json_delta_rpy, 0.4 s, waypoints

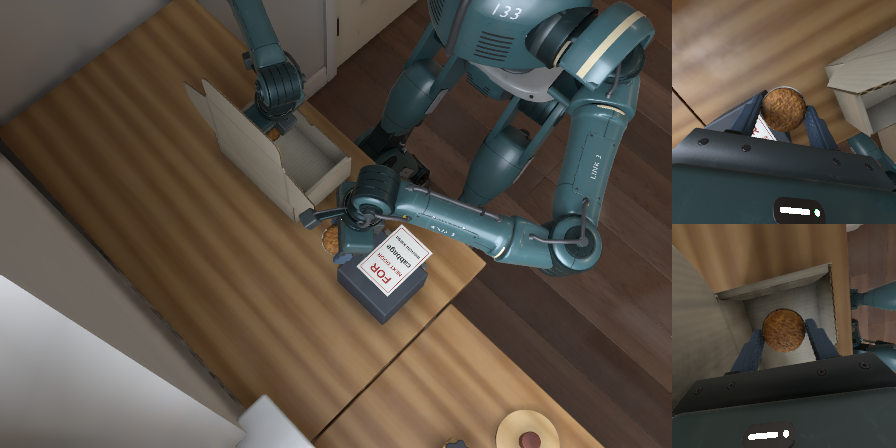R 454 -164 91, 0 -25 -97, -100 0 0, 58. L 524 98 123, 18 -16 -97, -67 -74 0, 59. Base. Camera 808 377 1239, -25 -25 -93, -72 70 0

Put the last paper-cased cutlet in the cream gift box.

{"right": {"position": {"x": -0.1, "y": -1.8, "z": -66.4}, "rotation": {"roll": 0.0, "pitch": 0.0, "yaw": -0.5}, "grip": 0.52}, "left": {"position": {"x": 0.8, "y": -0.3, "z": -0.2}, "grip": 0.52}, "base": {"forward": -0.1, "left": -0.1, "turn_left": 0.0}}
